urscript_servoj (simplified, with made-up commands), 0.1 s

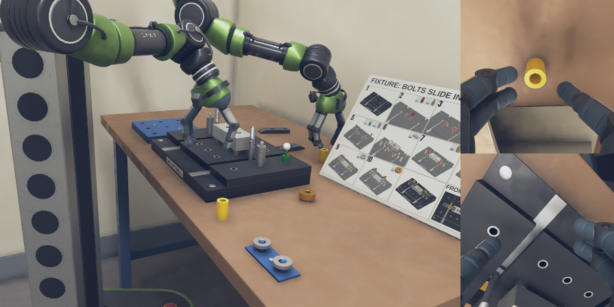R joints -56 -27 115 -39 -80 -100, 260 -75 113, -1 0 -100, -94 34 1, 70, tips 0 -44 145, 12 42 147, -12 43 147. L joints -17 17 63 -32 -52 -125, 599 114 65, 0 0 -100, 91 41 0, 38, tips 0 28 145, 12 -27 147, -12 -27 147. Torso joints 795. Base. Camera 250 -1009 413, 6 94 -33, 100 -5 5
right: servoj([-0.9794, -0.4679, 2.0079, -0.6761, -1.3956, -1.7453])
right: rq_move(114)
right: set_thumb([0.000, -0.044, 0.145])
right: set_index([0.012, 0.042, 0.147])
right: set_middle([-0.012, 0.043, 0.147])
left: servoj([-0.2898, 0.2895, 1.0997, -0.5628, -0.9071, -2.1796])
left: rq_move(178)
left: set_thumb([0.000, 0.028, 0.145])
left: set_index([0.012, -0.027, 0.147])
left: set_middle([-0.012, -0.027, 0.147])
set_torso([0.795])
set_base([0.000, 0.000, 0.0000])

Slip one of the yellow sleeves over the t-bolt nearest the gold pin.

right: servoj([-0.8725, -0.5177, 2.0137, -0.6953, -1.4298, -1.6391])
right: rq_move(112)
right: set_thumb([0.000, -0.045, 0.145])
right: set_index([0.012, 0.043, 0.147])
left: servoj([-0.2893, 0.2910, 1.0953, -0.5644, -0.9066, -2.1784])
left: set_index([0.012, -0.027, 0.146])
set_base([0.000, 0.000, -0.0004])
